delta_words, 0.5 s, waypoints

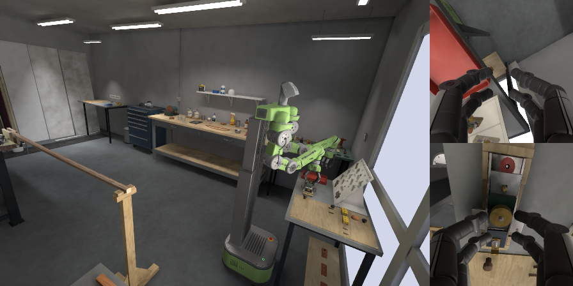R 822 703 1329, -5 99 -14, 94 0 -35, 38, tips 18 -27 147, 18 26 146, -18 23 146, -18 -23 146. L 1081 669 1581, 0 100 0, 89 0 46, 26, tips 18 21 146, 18 -21 147, -18 -21 147, -18 21 147. Base. Camera 766, 3 32 95, 100 -8 0

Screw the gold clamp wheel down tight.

R right 11 ccw 36 open 1t500499500i500501500m500504501r500496501 L right 0 tipaway 0 close 1t500500500i500500500m500500500r500500500 B500500500
